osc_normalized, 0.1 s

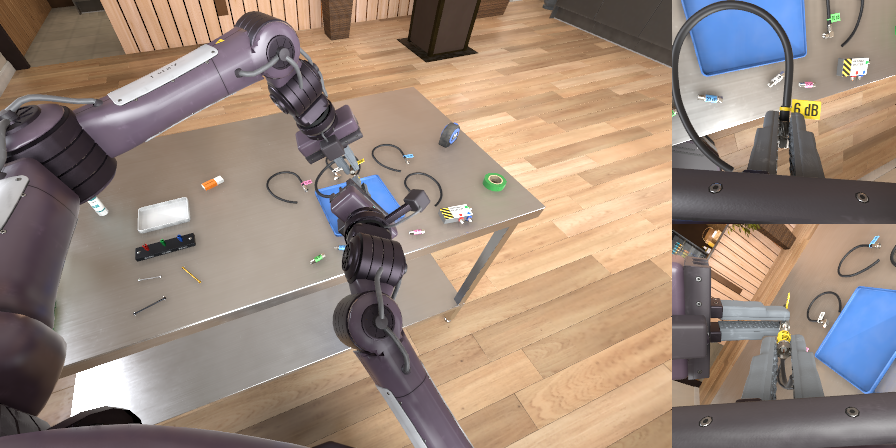R 562 80 254, 93 26 -26, 0 -71 -70, 11. L 638 112 236, 27 -39 -88, 33 -82 46, 8. Camera 130 20 661, 63 15 -76, 23 -97 0

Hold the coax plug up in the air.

[0.031, 0.007, -0.006, -0.002, -0.006, -0.007, 1.00, 0.004, -0.004, 0.003, 0.000, 0.000, 0.000, 1.00]
